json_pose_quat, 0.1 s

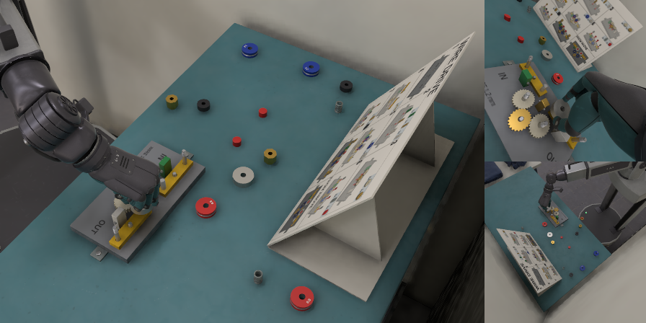R 694 -85 60, 0 1 -100, 83 56 0, 16, tips 15 19 122, 15 67 123, 7 33 70, -8 28 64, -17 31 56. Base. Camera 1211 -422 890, -41 48 -77, 75 66 1
{"arm": {"position": [0.694, -0.085, 0.060], "rotation": [0.001, -0.468, -0.884, -0.003], "gripper": 0.016, "thumb": [0.015, 0.019, 0.122], "index": [0.015, 0.067, 0.123], "middle": [0.007, 0.033, 0.070], "ring": [-0.008, 0.028, 0.064], "little": [-0.017, 0.031, 0.056]}, "base": [0.000, 0.000, 0.000]}

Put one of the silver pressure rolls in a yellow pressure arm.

{"arm": {"position": [0.694, -0.085, 0.055], "gripper": 0.001, "thumb": [0.016, 0.038, 0.117], "index": [0.017, 0.049, 0.119], "ring": [-0.008, 0.029, 0.063], "little": [-0.017, 0.031, 0.057]}}
